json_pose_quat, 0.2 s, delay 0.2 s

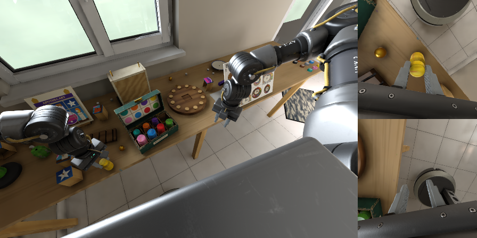R 380 -340 138, 0 0 -100, -83 -56 0, 39. L 405 232 77, -3 -3 -100, -69 72 0, 30. Base. Head -20 54. Camera 119 -26 659, 55 -20 -81, -34 -94 0
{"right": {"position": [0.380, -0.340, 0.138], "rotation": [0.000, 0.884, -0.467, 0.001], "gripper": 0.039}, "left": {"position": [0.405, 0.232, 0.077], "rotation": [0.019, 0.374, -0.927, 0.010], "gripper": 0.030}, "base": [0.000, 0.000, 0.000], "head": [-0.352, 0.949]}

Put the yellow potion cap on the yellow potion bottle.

{"right": {"position": [0.380, -0.339, 0.139]}, "left": {"position": [0.406, 0.233, 0.071], "rotation": [0.004, 0.374, -0.928, 0.003], "gripper": 0.000}, "head": [-0.350, 0.949]}
